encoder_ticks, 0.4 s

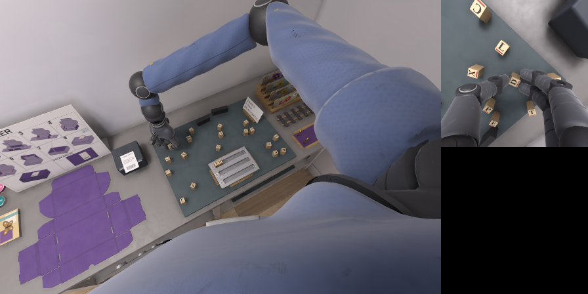R joints 79 14 -111 96 -68 -13 125, 654 52 61, 0 0 -100, 69 72 -1, 18, tips 0 -21 177, 15 20 178, -15 20 178. Torso joints 899. Head -19 60. Camera 121 -25 897, 46 -16 -87, -33 -95 0
2946,2207,788,3139,1274,1898,3473,18,0,-21,177,15,20,178,-15,20,178,899,1832,2736

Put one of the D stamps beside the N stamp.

2938,2206,785,3131,1281,1892,3466,11,0,-19,177,15,12,178,-15,17,178,899,1832,2734
